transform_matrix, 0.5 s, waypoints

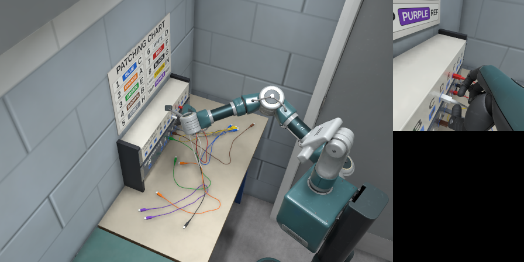R 720 -13 226, 54 3 -84, 35 -92 20, 7, tips 17 31 107, 19 61 107, 6 45 63, -11 43 56, -22 42 51. Base. Camera -102 791 1345, 46 -52 -72, -72 -69 4
matrix: 0.766 0.352 0.538 0.720 0.401 -0.916 0.027 -0.013 0.502 0.195 -0.843 0.226; gripper: 0.007; thumb: 0.017 0.031 0.107; index: 0.019 0.061 0.107; middle: 0.006 0.045 0.063; ring: -0.011 0.043 0.056; little: -0.022 0.042 0.051
base: 0.000 0.000 0.000

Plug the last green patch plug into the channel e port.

matrix: 0.768 0.351 0.536 0.629 0.400 -0.916 0.027 -0.043 0.500 0.194 -0.844 0.240; gripper: 0.006; thumb: 0.017 0.032 0.107; index: 0.018 0.062 0.108; middle: 0.006 0.043 0.073; ring: -0.009 0.039 0.065; little: -0.022 0.040 0.057
